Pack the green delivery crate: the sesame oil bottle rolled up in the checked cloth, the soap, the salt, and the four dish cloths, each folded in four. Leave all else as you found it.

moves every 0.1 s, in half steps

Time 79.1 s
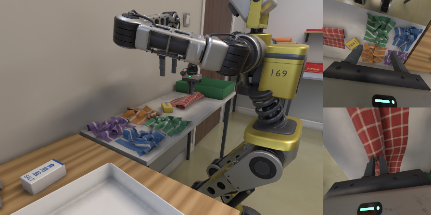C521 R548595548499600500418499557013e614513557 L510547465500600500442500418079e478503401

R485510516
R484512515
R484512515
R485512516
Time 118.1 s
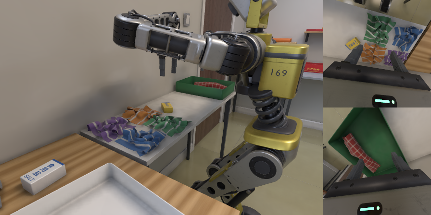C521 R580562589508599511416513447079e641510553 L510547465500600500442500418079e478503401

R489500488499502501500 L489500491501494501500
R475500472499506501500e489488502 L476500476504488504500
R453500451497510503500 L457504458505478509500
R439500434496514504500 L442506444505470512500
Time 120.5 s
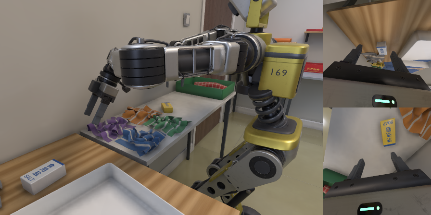C521 R520577522501600500402501480076e585505548 L442573398458585469559500419082e492520348

R470538463e477512489 L455546449488468513500e486504518
R471542467500502500500e460518479 L455548452486468515500e482504524
R472542469 L456548451486468515500
R475544469 L458552449485468513500
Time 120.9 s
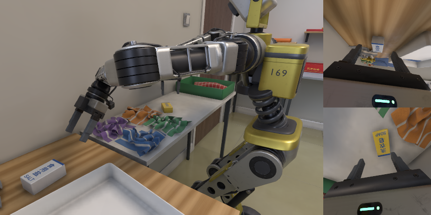C521 R514586515501600500402501481076e576510544 L432583387460577451577499436085e488521353

R480538475 L466544458487474512500
R485530484 L473534470491480508500
R492516491 L485520484494488505500
R498506494 L495508494
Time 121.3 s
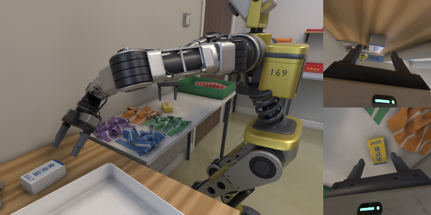C521 R511592511501600500402501481076e572513541 L426591380464571439586500449085e485524359

hold
R500500500
hold
R500504500 L497504497
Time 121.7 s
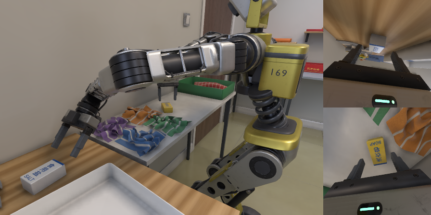C521 R510592511500600500402500481076e571514541 L426591380463570439586500449085e485524359

R500508500 L496508493
R500514500 L494514487
R500520500 L490520482
R500524500 L487522479501500499500
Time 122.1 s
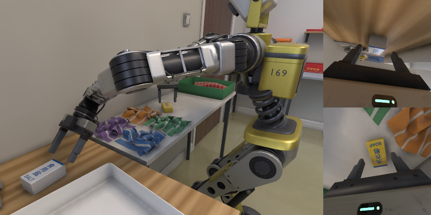C521 R511596511501600500402501481076e571515541 L424595376464570439586500449085e485525359

R499524499 L484524479
R499522499 L487524479
R499522499 L487522479
R499522501 L487522479
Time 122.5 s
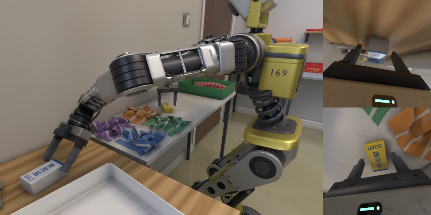C521 R510601510500600500402500481076e570518540 L421599372464571439586500449085e485527359

R500524500 L487524479
R499522499 L488520484
R499516499 L492514488
L496508493
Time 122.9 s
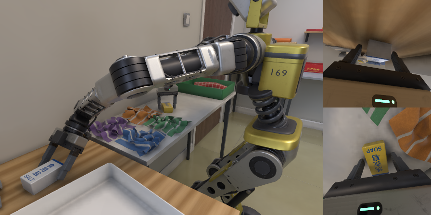C521 R510605510500600500402500481076e569521539 L419603369464571439586500449085e485528360

R500502500
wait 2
R500500500500502500484 L499500499500500500483
hold
L500500500
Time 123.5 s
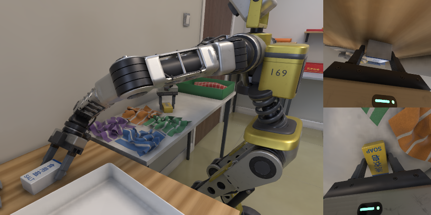C521 R510605510500600500402500482060e569521539 L419604368464571440586500449068e485528360

hold
R500500500500500500490 L500500500500500500489
L500500500
R501500501500500500490 L500500500500500500460
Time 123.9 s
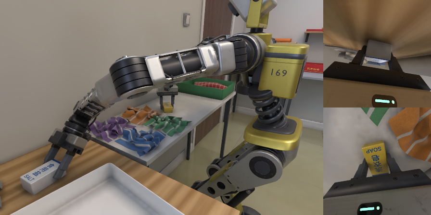C521 R510605510500600500402500482050e569521539 L419604368464571439586500449057e485528360

R501500501500498500490 L500500500500500500460
R500500500500500500490 L500500500501500501490
L500500500501500501490
L500500500500500500490
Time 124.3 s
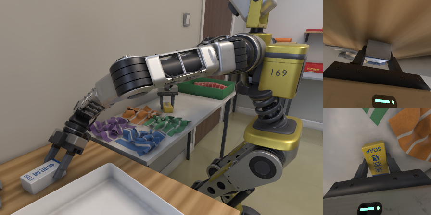C521 R510605510500600500402500482049e569521539 L419603368464571440586500449055e485528360

hold
hold
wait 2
R501488501 L500490503
R501476501500502500500 L502478506
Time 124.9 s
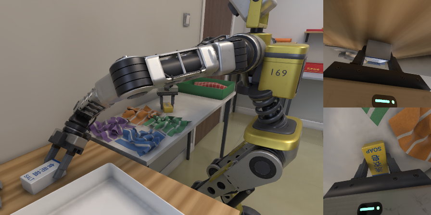C521 R510604510500600500402500482049e569520540 L419603369464571440586500449055e485528360

R505460506499506501500 L505464512
R509452508499510501500 L507458517
R513450515500514500500 L510454523499502501500
R519454518500516500500 L510456529499504501500
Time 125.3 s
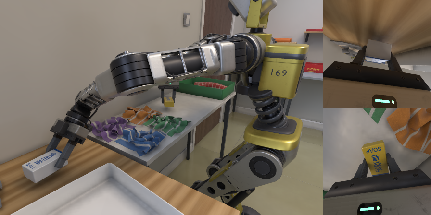C521 R512595512500600500401500489049e573515542 L420595372463571440585500448055e486525358

R530456524500522500500e534464520 L509458540499508501500
R541456531500528500500 L507458550500510500500
R552458537500534500500 L508458560500514500500
R560462540500538500500 L509460564500518500500
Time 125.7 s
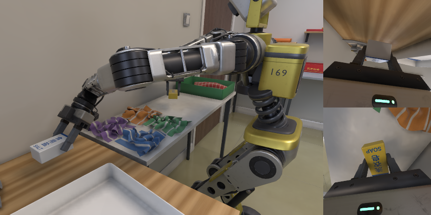C521 R520586519499600500400499509049e583508548 L422586382459571443581500442055e485523359

R563464543500540500500 L510462569500520500500
R564468545500538497500 L512468567500520500500e489484518
R564476545500538497500 L515474567500522500500
R560482543500536500500 L518480562499522501500
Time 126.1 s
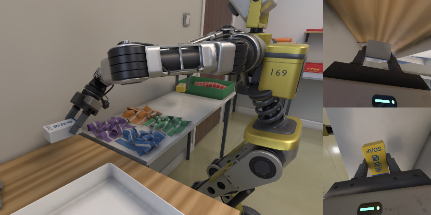C521 R534579528500600500407500537049e599505553 L425580397451571450571500430055e483521362

R556488541500534500500 L521486556499520501500
R553492538500532500500 L522490552500520500500
R550496538500532500500e562498506 L524492551500522500500
R550496538500534500500e555496502 L524492551500524500500
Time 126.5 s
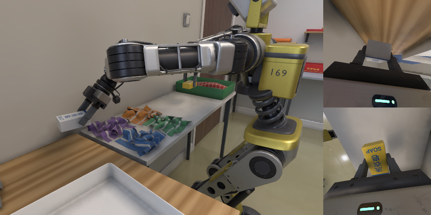C521 R545578537499600500419499559049e613505556 L430577408443571458559500420055e482520364

R550494538499536499500e558506502 L522494552500526500500
R552494540499536499500e559512501 L524494551500528500500
R552496540501536499500e560510498 L525494552500528500500
R550496538501538499500e557510495 L525494552500530500500
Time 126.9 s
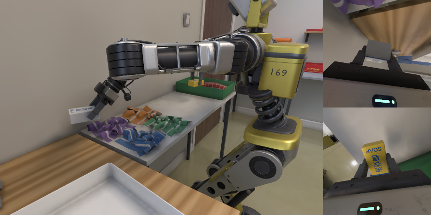C521 R556577545499600500438500578049e626506556 L435576419436571471542500409055e481520366

R550498538500538500500e557512492 L525494552500530500500
R549496540500538500500 L527494551500530500500
R549496540500536500500 L527494551499530501500
R547498538501536499500 L528496553499532501500
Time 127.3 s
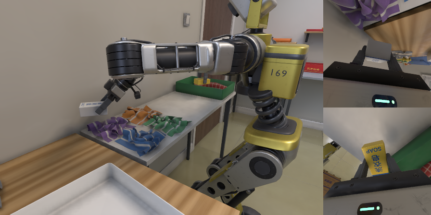C521 R567576553500600500462500593049e638509554 L440575430431571486520500402055e481520368

R546498537501536499500 L531496553500532500500
R546496537500534500500 L531496553501532501500
R545496535500532500500 L532496554501530501500
R545498535500532500500 L535498554500530500500
